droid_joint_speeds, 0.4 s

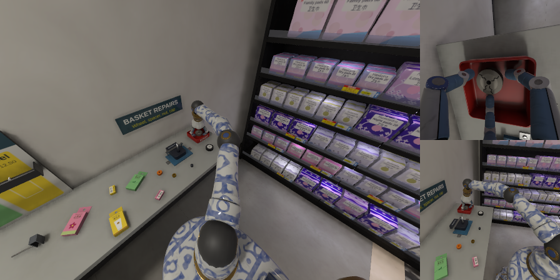R joints 61 74 74 51 -75 72 -154, 619 -416 27, 24 -18 -95, -77 57 -30, 62, tips 0 -40 146, 34 20 147, -33 19 147. Torso joints 479. Base. Camera -1 91 651, 53 -53 -66, -71 -71 0

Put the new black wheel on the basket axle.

[-0.01, -0.08, 0.15, -0.08, -0.02, 0.19, -0.05, 0.47, 0.000, -0.014, 0.000, 0.013, 0.007, 0.000, -0.013, 0.010, 0.000, -0.001, 0.000, 0.000, 0.000]
